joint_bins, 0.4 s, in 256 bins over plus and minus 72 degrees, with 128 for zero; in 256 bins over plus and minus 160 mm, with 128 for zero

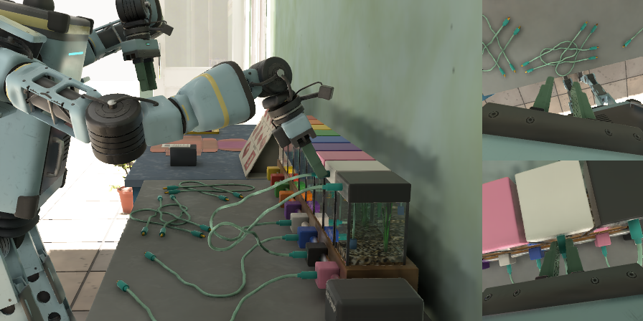R joints 77 40 -50 79 52 -82 27, 648 -335 1045, 49 -1 -87, 0 -100 1, 12. L joints 126 46 -81 141 109 -89 70, 276 144 1174, 19 -9 -98, -45 -89 0, 30. Torso joints 498. Base. Camera 419 -1527 1294, 6 98 -19, 100 -6 1

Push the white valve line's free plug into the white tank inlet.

127 128 128 127 126 132 128 1 128 128 128 127 128 128 127 70 128 128 128 128
